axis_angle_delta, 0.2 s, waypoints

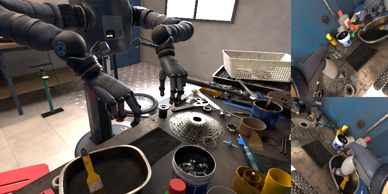R 596 -330 939, 6 11 -99, 95 31 9, 57, tips 15 11 124, 24 83 125, 6 83 125, -10 40 66, -21 39 60. L 598 -135 938, 6 -11 -99, -94 34 -9, 57, tips 15 -11 124, 24 -83 125, 6 -83 125, -10 -40 66, -21 -39 60. Camera 922 -581 1211, -62 64 -45, 71 70 2

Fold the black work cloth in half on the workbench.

done
